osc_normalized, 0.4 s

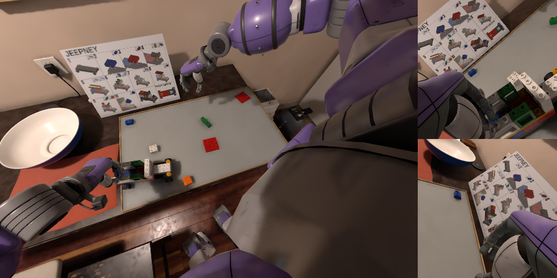R 516 -298 177, 0 0 -100, 87 50 0, 28, tips 15 25 124, 24 68 125, 6 68 125, -10 40 66. L 404 110 119, 1 0 -100, -85 52 0, 1, tips 15 -41 122, 23 -58 124, 6 -55 125, -10 -42 57. Base. Head -41 61. Camera 119 -43 585, 37 -32 -87, -66 -75 0

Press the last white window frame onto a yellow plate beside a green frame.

[0.000, 0.000, 0.000, 0.000, 0.000, 0.000, 0.42, 0.000, 0.000, 0.000, 0.000, 0.000, 0.000, 0.000, 0.000, 0.000, 0.000, 0.000, 0.000, 0.048, -0.018, 0.016, 0.021, -0.018, 0.014, 0.99, 0.000, 0.000, 0.000, 0.000, 0.000, 0.000, 0.000, 0.000, 0.000, 0.000, 0.000, 0.000, 0.000, 0.000, 0.000, 0.000, 0.000]
